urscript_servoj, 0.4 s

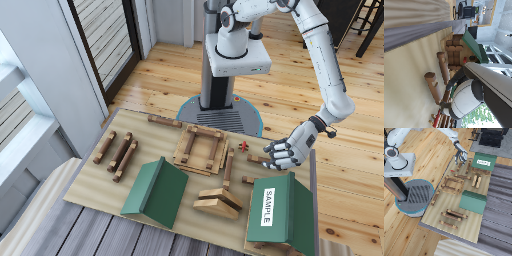R joints -23 49 85 -90 82 42, 687 18 67, -28 -71 -64, 93 -37 0, 24, tips 21 35 176, 22 98 178, 9 62 105, -14 57 93, -30 55 84. Torso joints 473. Base. Camera 1177 -322 872, -63 7 -77, 10 99 0
servoj([-0.3933, 0.8502, 1.4767, -1.5708, 1.4297, 0.7403])
rq_move(210)
set_thumb([0.021, 0.035, 0.176])
set_index([0.022, 0.098, 0.178])
set_middle([0.009, 0.062, 0.105])
set_ring([-0.014, 0.057, 0.093])
set_little([-0.030, 0.055, 0.084])
set_torso([0.473])
set_base([0.000, 0.000, 0.0000])

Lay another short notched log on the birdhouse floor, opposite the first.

servoj([-0.3971, 0.9045, 1.4665, -1.5875, 1.4142, 0.7849])
rq_move(223)
set_thumb([0.021, 0.039, 0.176])
set_index([0.021, 0.094, 0.178])
set_middle([0.009, 0.062, 0.106])
set_ring([-0.014, 0.057, 0.094])
set_little([-0.030, 0.055, 0.085])
set_base([0.000, 0.000, -0.0002])
